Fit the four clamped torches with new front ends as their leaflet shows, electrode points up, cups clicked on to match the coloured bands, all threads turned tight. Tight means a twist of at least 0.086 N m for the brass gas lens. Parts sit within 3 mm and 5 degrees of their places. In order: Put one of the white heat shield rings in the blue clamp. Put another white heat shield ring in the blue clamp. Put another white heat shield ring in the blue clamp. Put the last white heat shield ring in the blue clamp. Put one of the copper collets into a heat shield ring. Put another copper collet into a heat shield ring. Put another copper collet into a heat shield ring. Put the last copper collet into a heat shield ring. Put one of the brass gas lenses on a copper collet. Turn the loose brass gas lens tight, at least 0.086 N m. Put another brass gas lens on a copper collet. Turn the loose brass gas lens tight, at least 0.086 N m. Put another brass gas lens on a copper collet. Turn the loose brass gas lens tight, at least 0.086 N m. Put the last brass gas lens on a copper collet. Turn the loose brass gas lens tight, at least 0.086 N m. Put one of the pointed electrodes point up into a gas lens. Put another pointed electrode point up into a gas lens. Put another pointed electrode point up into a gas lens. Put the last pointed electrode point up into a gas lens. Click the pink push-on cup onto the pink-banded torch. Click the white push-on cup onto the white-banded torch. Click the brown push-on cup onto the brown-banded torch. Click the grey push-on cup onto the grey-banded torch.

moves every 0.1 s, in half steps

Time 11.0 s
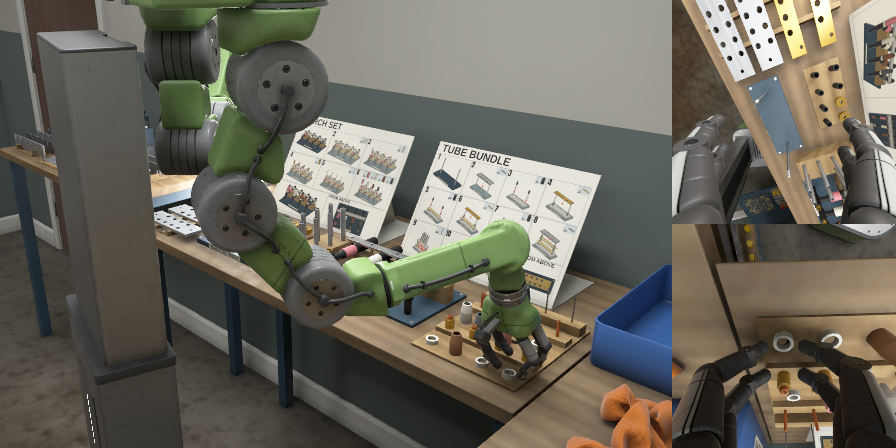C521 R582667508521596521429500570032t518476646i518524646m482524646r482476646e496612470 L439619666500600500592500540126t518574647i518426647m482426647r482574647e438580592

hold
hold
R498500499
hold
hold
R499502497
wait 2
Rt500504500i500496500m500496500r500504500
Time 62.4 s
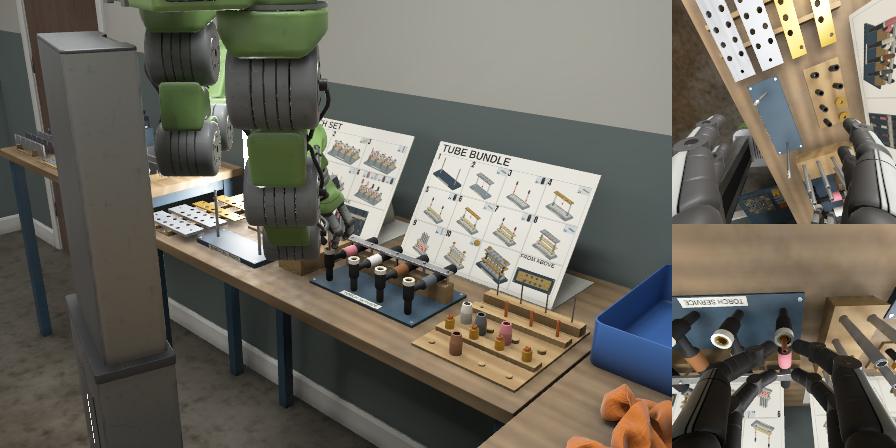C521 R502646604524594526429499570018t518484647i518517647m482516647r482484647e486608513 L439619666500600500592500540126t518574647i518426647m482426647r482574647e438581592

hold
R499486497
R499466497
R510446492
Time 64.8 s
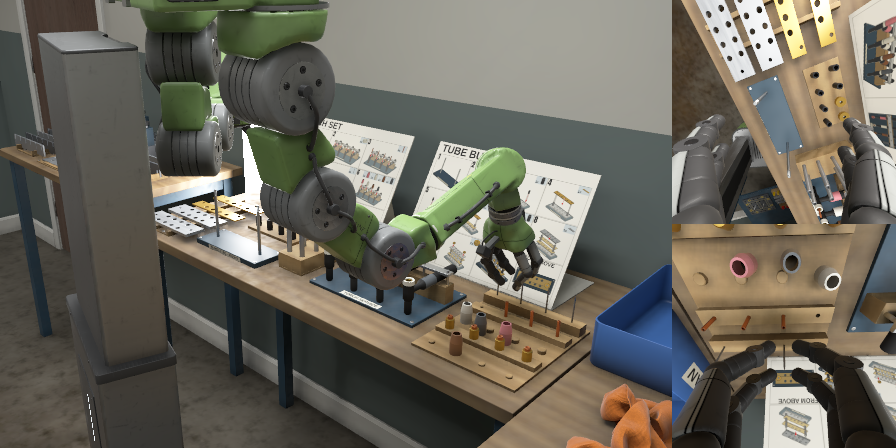C521 R591650558524594525429500570017t518484647i518517646m482516647r482483647e518609494 L439619666500600500592500540126t518574647i518426647m482426647r482574647e438581592

R498522496
hold
R498502499
hold
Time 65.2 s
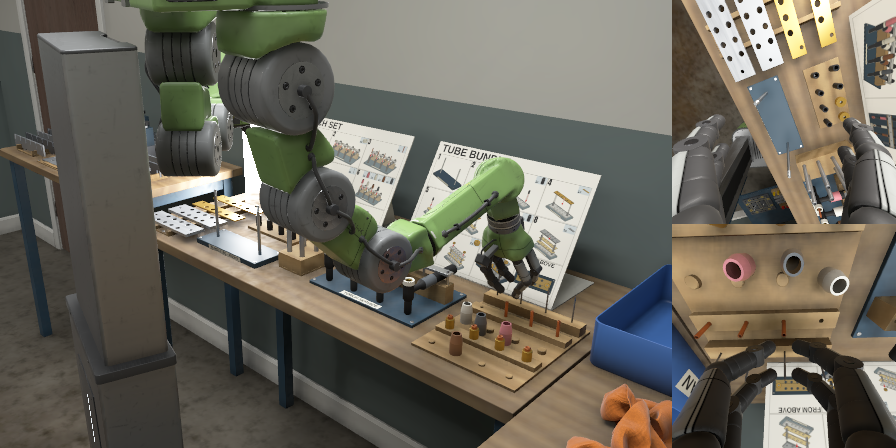C521 R591653558524594525429500570017t518484647i518517646m482516647r482483647e518610494 L439619666500600500592500540126t518574647i518426647m482426647r482574647e438581592

hold
hold
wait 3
R498514496
R499530495
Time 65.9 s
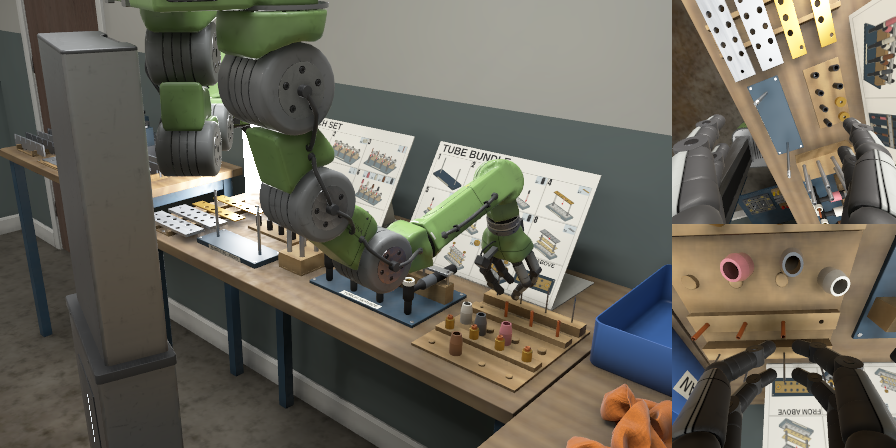C521 R591655558524594525429500570017t518484647i518517646m482516647r482483647e518610494 L439619666500600500592500540126t518574647i518426647m482426647r482574647e438581592

R499536495
R499526497
R498514499
R499506497
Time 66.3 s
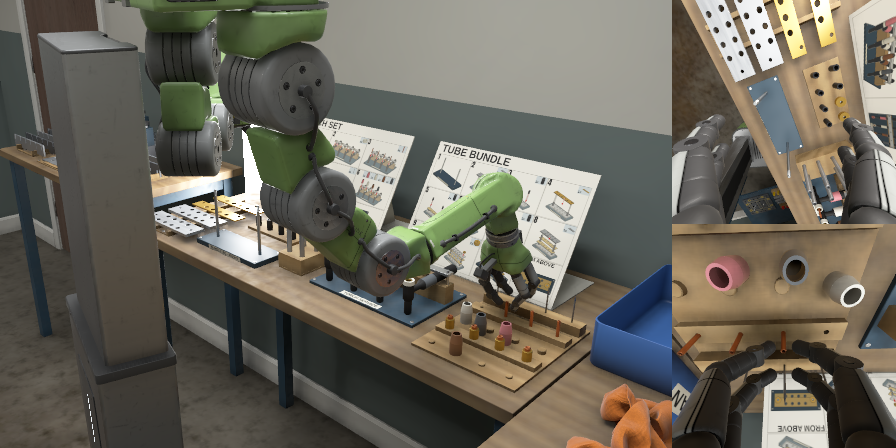C521 R591660558524594525429500570017t518484647i518517646m482516647r482483647e517611493 L439619666500600500592500540126t518574647i518426647m482426647r482574647e438581592

hold
Rt500503500i500498500m500497500r500503500
Rt500506500i500496500m500494500r500505500
Rr500505500
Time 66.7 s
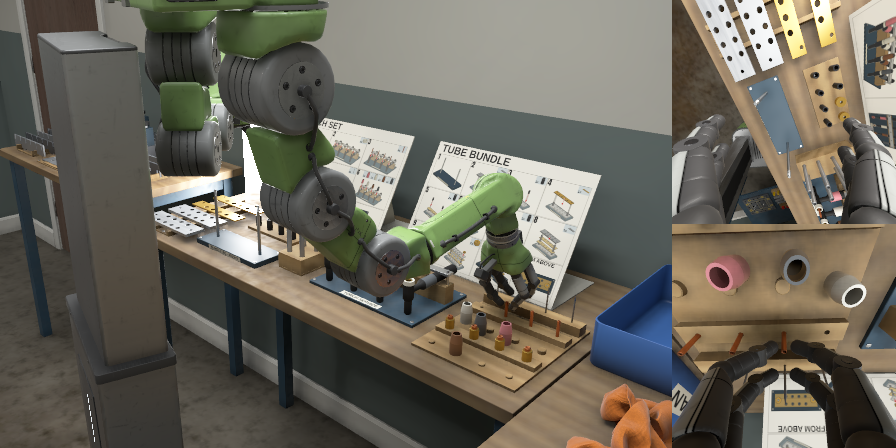C521 R591660557524594525429500570011t518488647i518515646m482513647r482486647e517611493 L439619666500600500592500540126t518574647i518426647m482426647r482574647e438581592

Rt500506500i500496500m500494500r500505500
Rt500505500i500496500m500494500r500505500
Rt500506500i500496500m500494500r500505500
Rt500501500i500500501r500505500
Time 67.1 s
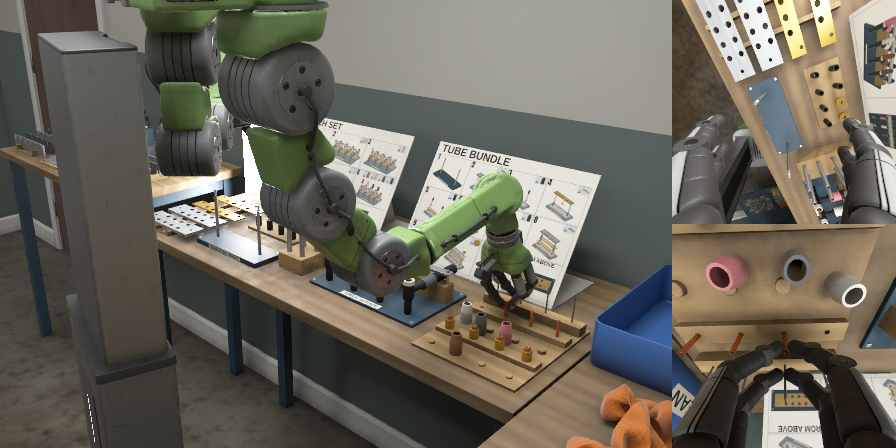C521 R591660557524594525429500570004t518493647i518512647m482507647r482492647e517611493 L439619666500600500592500540126t518574647i518426647m482426647r482574647e438581592

Rt500502499i500497499m500497499r500502499
Rt500503498i500495498m500496498r500503498
Rt500505499i500493498m500495498r500504498
Rt500504499i500494498
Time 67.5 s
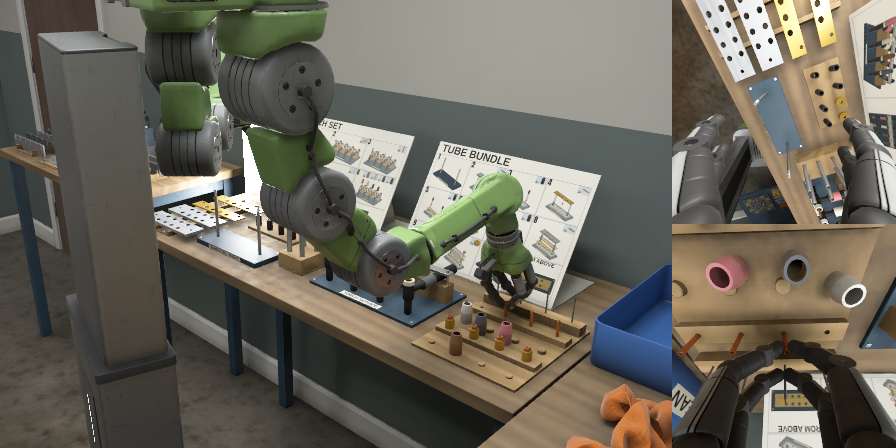C521 R591660557524594525429500570003t518493647i518512647m482506647r482492646e517611493 L439619666500600500592500540126t518574647i518426647m482426647r482574647e438581592

R499494497
R499478497
R499458497
R499446497
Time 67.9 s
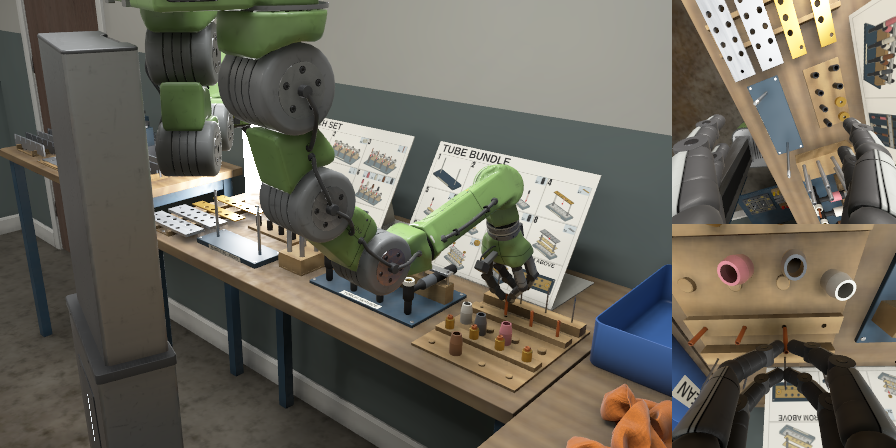C521 R591655557524594525429500570002t518493647i518512647m482505647r482492647e517611493 L439619666500600500592500540126t518574647i518426647m482426647r482574647e438581592

R498442499
R496438500
R486434503
R461438514
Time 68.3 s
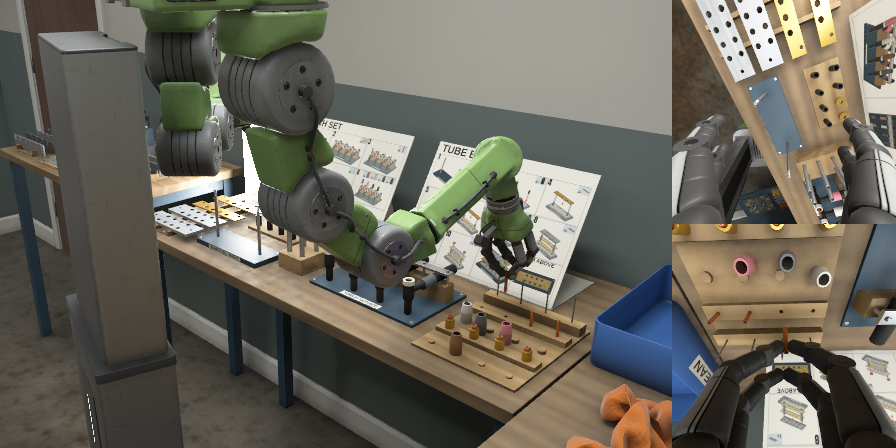C521 R590644558525594525429500570002t518493647i518512647m482505647r482492647e518608495 L439619666500600500592500540126t518574647i518426647m482426647r482574647e438581592

R434448526
R405466539
R387484549
R376496552
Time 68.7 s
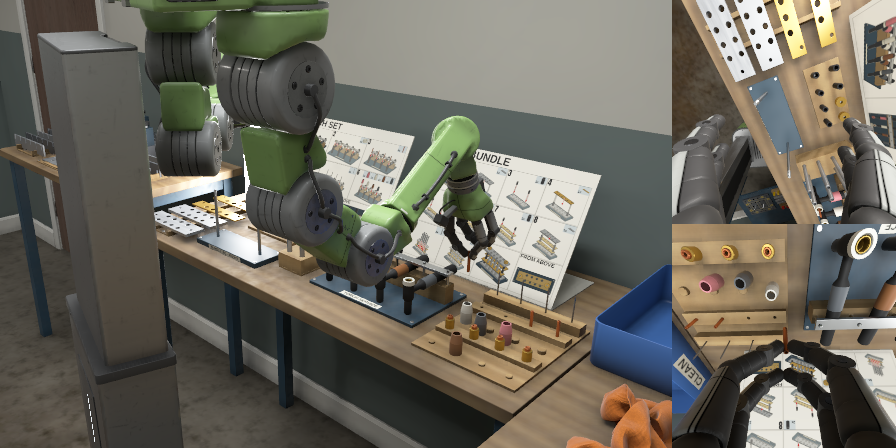C521 R569636567525594525429500570002t518493647i518512647m482505647r482492647e511609497 L439619666500600500592500540126t518574647i518426647m482426647r482574647e438581592

R376496552
R377496550
R378496553
R378494553
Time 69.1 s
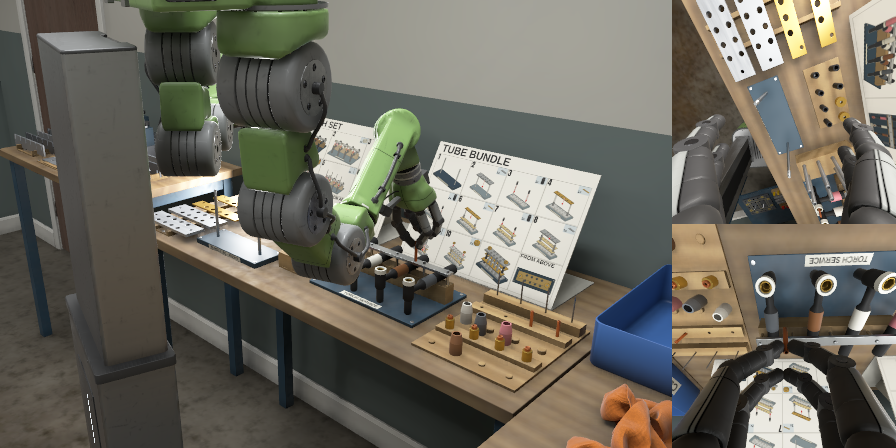C521 R544636578525594524429501570002t518493647i518512647m482505647r482492647e501611499 L439619666500600500592500540126t518574647i518426647m482426647r482574647e438581592

R376496552
R380496550
R386498547
R417506534
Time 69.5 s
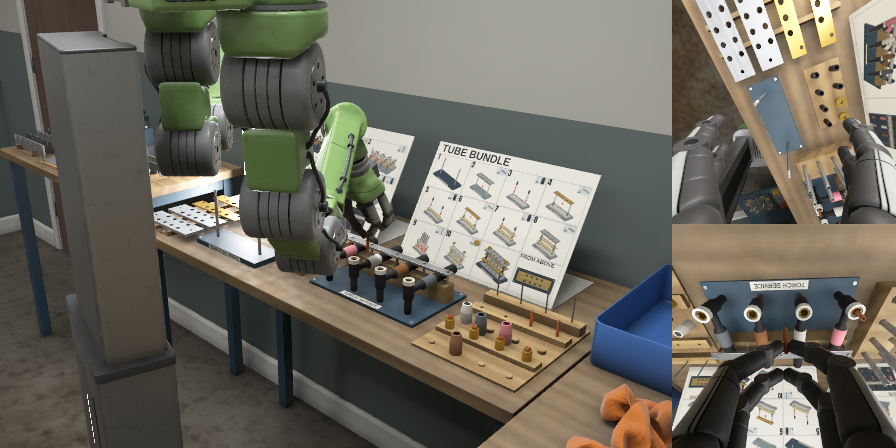C521 R520635589525594524429501570002t518493647i518512647m482505647r482492647e493610504 L439620666500600500592500540126t518574647i518426647m482426647r482574647e438581592

R448516521
R477514507
R490508501
hold
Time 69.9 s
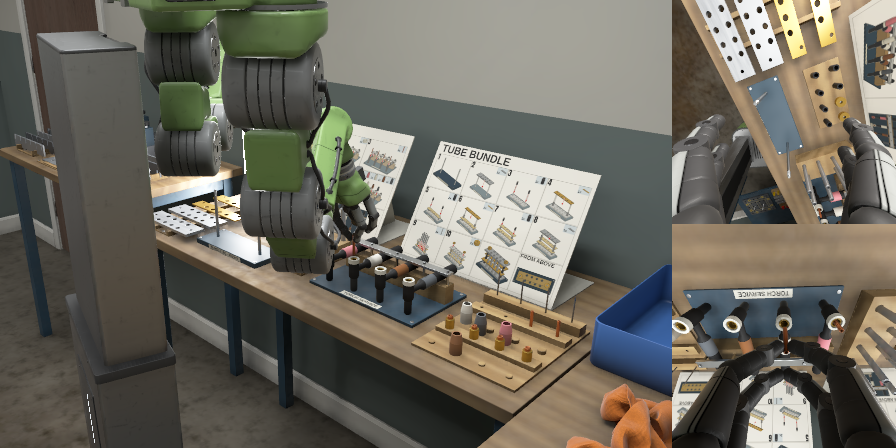C521 R516638591525594524429500570002t518493647i518512647m482505647r482492647e490610505 L439619666500600500592500540126t518574647i518426647m482426647r482574647e438581592

hold
hold
hold
hold
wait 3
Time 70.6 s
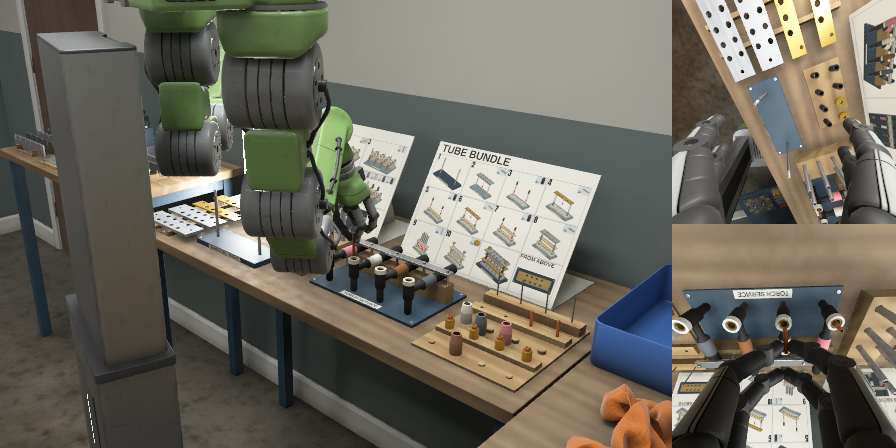C521 R516638591524594525429500570002t518493647i518512647m482505647r482492647e490610505 L439619666500600500592500540126t518574647i518426647m482426647r482574647e438581592

R500506493504500498500
R499512490508500495500
R498514492
R498512496
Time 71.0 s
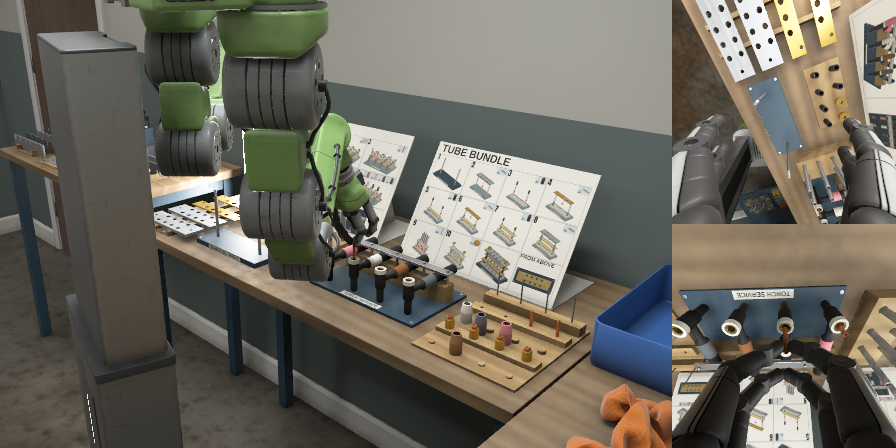C521 R516640590526593527429499570002t518493647i518512647m482505647r482492647e490612502 L439619666500600500592500540126t518574647i518426647m482426647r482574647e438581592

R499516497
R499522497
R501524498
R499522497
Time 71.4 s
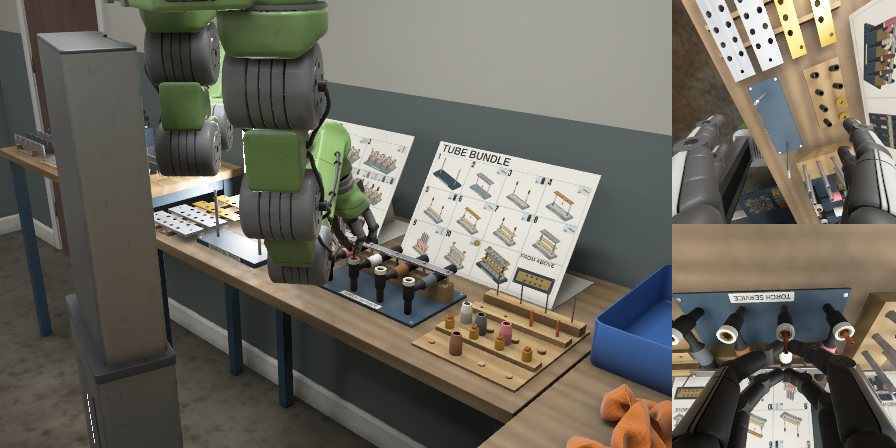C521 R516644590526593527429499570002t518493647i518512647m482505647r482492647e490613501 L439620666500600500592500540126t518574647i518426647m482426647r482574647e438581592

R499514497
hold
hold
hold
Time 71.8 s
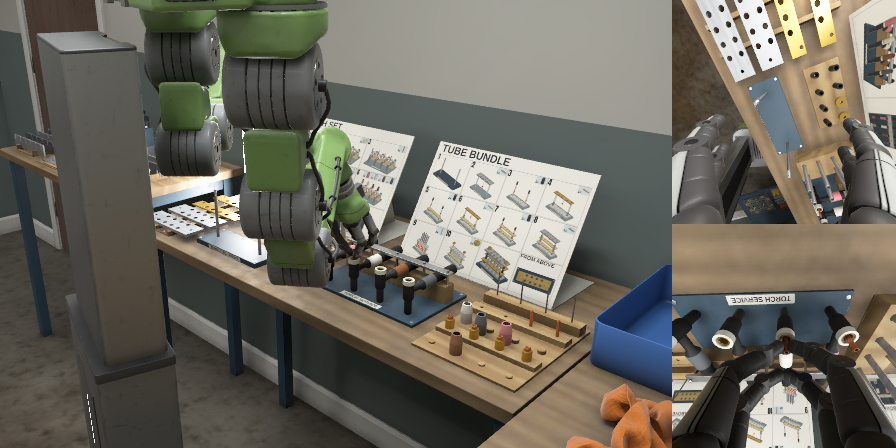C521 R516646590526592527429499570002t518493647i518512647m482505647r482492647e489613501 L439619666500600500592500540126t518574647i518426647m482426647r482574647e438581592

Rt500502499i500497499m500498499r500502499
Rt500499500i500499500m500499500r500501500
Ri500501500m500501500r500499500
Rt500499500i500502500m500502500r500498500
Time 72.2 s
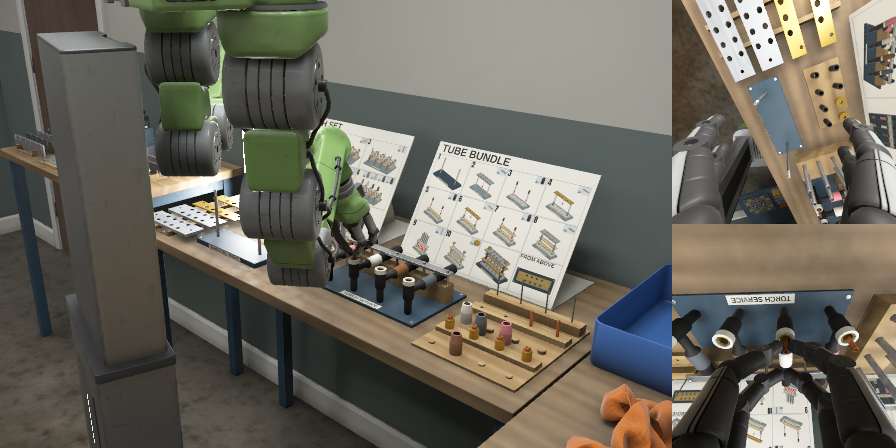C521 R516646590526592527429499570004t518492648i518512647m482506647r482492647e489613501 L439620666500600500592500540126t518574647i518426647m482426647r482574647e438581592

Rt500498500i500503500m500503500r500497500
Rt500497500i500503500m500503500r500497500
Rt500491500i500508500m500509500r500492500
Rt500493499i500505500r500494500
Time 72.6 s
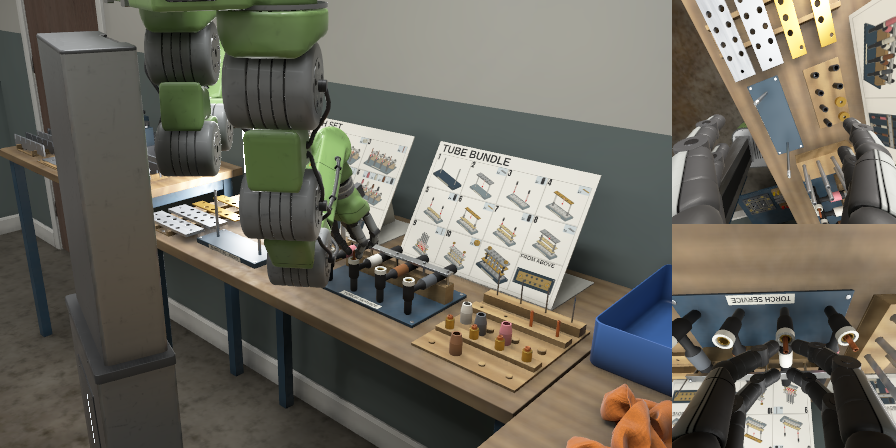C521 R516646590526592527429499570016t518486648i518518647m482512647r482486647e489613501 L439619666500600500592500540126t518574647i518426647m482426647r482574647e438581592

Ri500502500
Ri500498499
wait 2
Ri500499500
hold
R499486497
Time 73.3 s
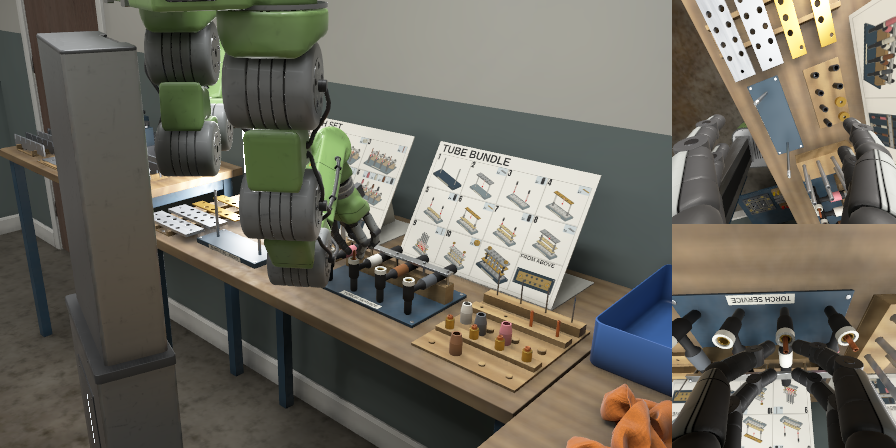C521 R516646590526592527429499570018t518483647i518517647m482516647r482484647e489613501 L439619666500600500592500540126t518574647i518426647m482426647r482574647e438581592

R499464497
R512444491
R534436478
R565450464
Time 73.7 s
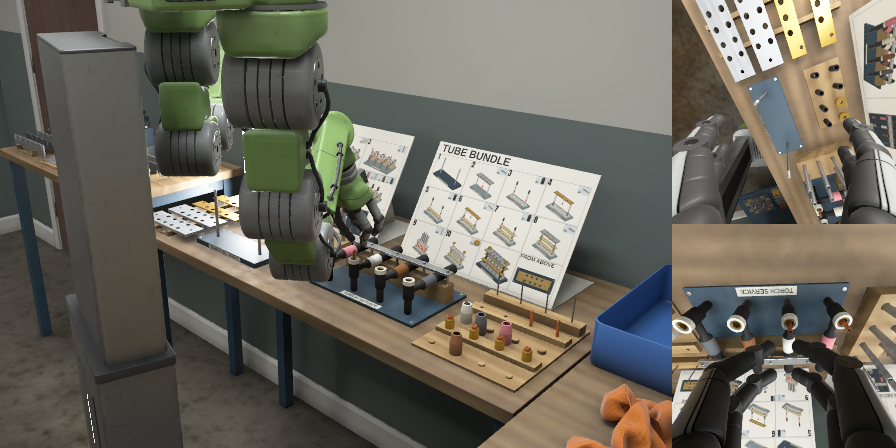C521 R519637589526592528429499570018t518483647i518517647m482516647r482483647e491611502 L439620666500600500592500540126t518574647i518426647m482426647r482574647e438581592

R595478449
R615500440497500501500
R621508437
R621506437
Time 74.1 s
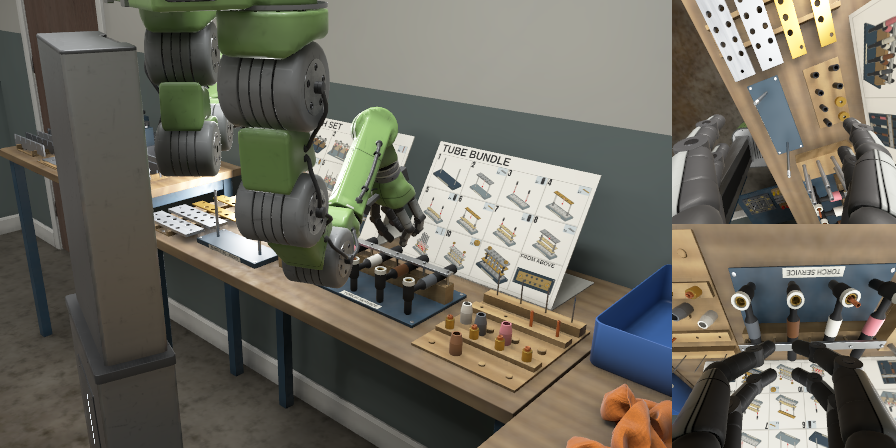C521 R540635578525593527429499570018t518483647i518517647m482516647r482483647e498612498 L439619666500600500592500540126t518574647i518426647m482426647r482574647e438581592

R618508438498500499500
R618508438497500501500
R620508439
R621506437
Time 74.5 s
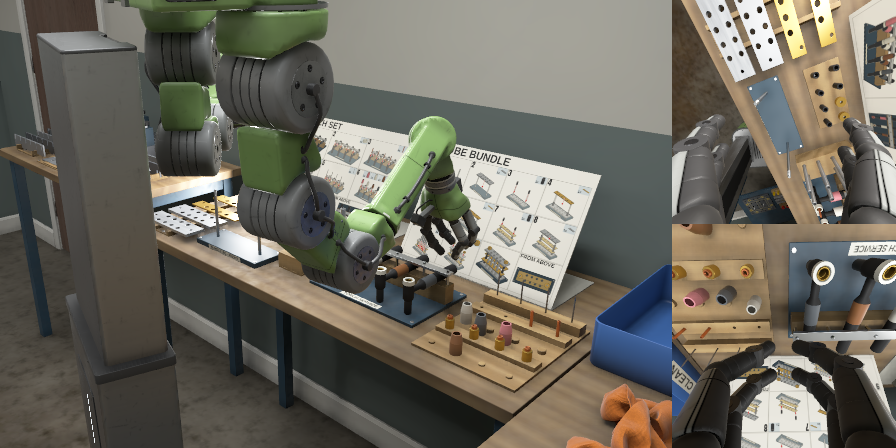C521 R562636567524593526428499570018t518483647i518517647m482516647r482483647e507611494 L439619666500600500592500540126t518574647i518426647m482426647r482574647e438581592

R619506436
R618510438498502499500
R615514440497502501500
R599528447
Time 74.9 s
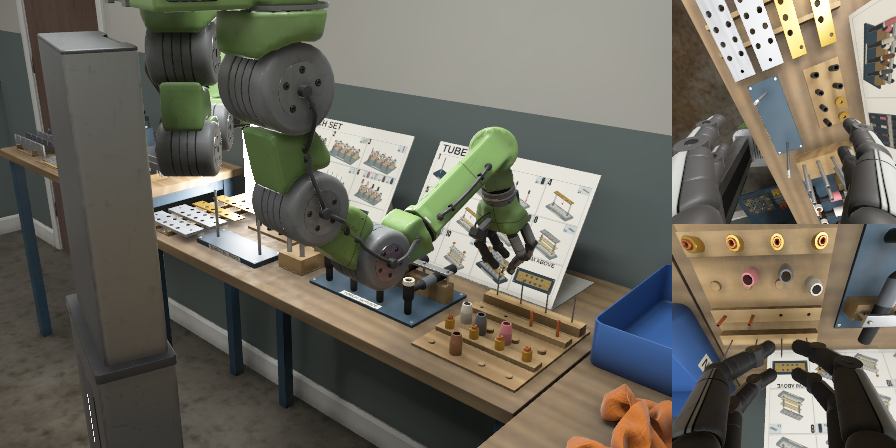C521 R587639555524594525429500570018t518483647i518517647m482516647r482483647e518608493 L439619666500600500592500540126t518574647i518426647m482426647r482574647e438581592

R575548461
R546562474
R520556486
R503540495
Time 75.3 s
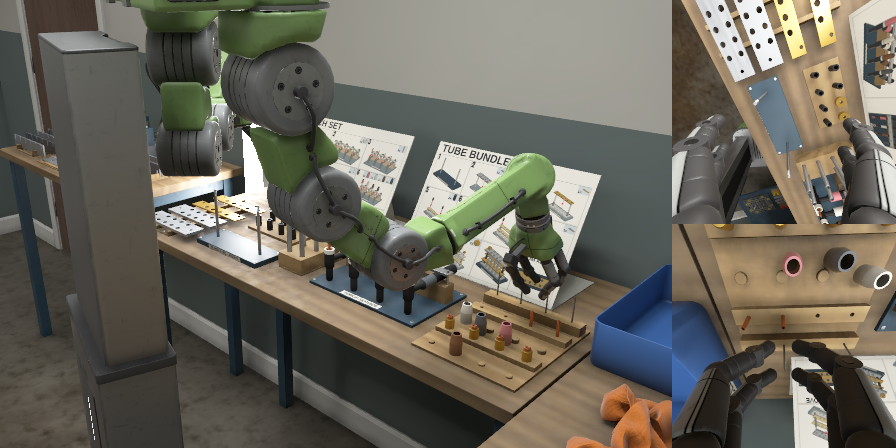C521 R601650548523594525429499570018t518483647i518517647m482516647r482483647e523608491 L439619666500600500592500540126t518574647i518426647m482426647r482574647e438581592

R497524498
R498510499
hold
R499500497
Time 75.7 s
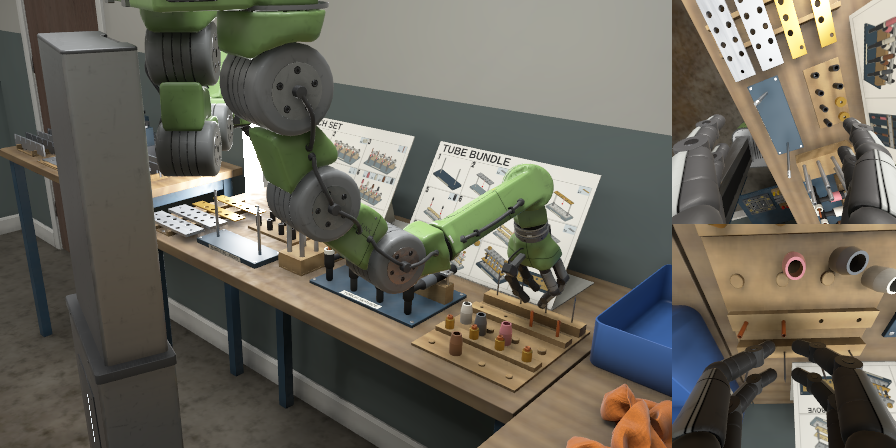C521 R601653548524594525429500570018t518483647i518517647m482516647r482483647e522609491 L439619666500600500592500540126t518574647i518426647m482426647r482574647e438581592

hold
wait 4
R498514499
R498528499
R497534498
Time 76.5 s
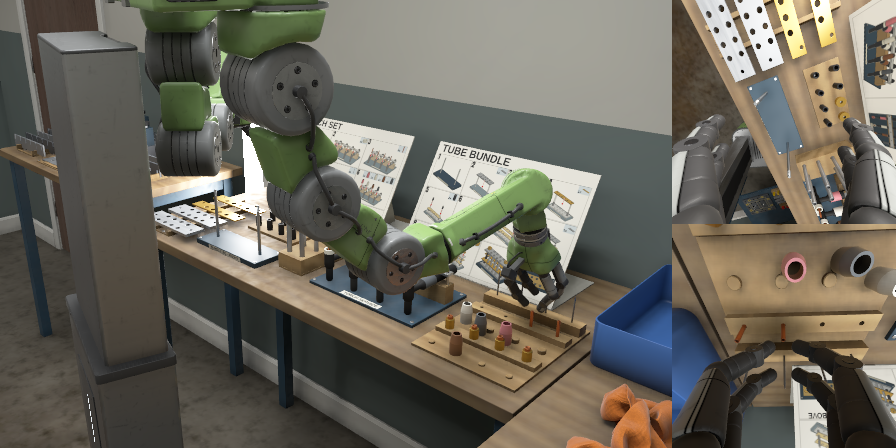C521 R601656548524594524429500570018t518483647i518517647m482516647r482483647e522609491 L439619666500600500592500540126t518574647i518426647m482426647r482574647e438581592

R499526497
R499516497
hold
hold
Rt500503500i500497500m500496500r500503500
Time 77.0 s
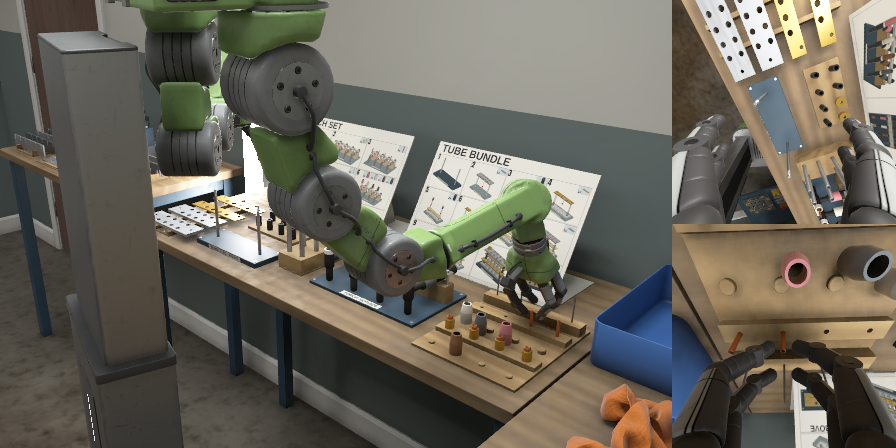C521 R601660548524594524429500570018t518483647i518517647m482516647r482483647e522610490 L439619666500600500592500540126t518574647i518426647m482426647r482574647e438581592

Rt500505500i500495500m500494500r500506500
Rt500505500i500495500m500494500
Rt500505500i500495500m500494500r500506500
Rt500505500i500495500m500494500r500506500
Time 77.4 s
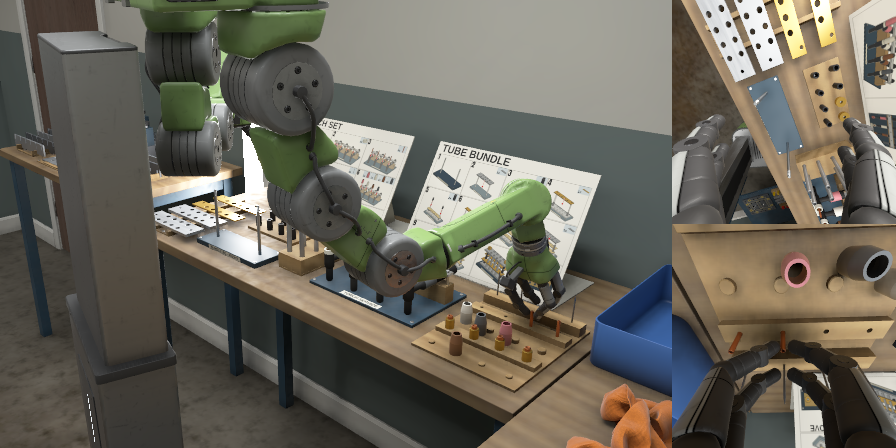C521 R601660548524594525429500570007t518489647i518512647m482510647r482489647e522610490 L439619666500600500592500540126t518574647i518426647m482426647r482574647e438581592

Rt500505500i500495500m500494500r500506500
Rt500501499i500498499m500497499r500502499
Rt500502499i500496498m500496498r500503498
Rt500504498i500493497m500494497r500505497
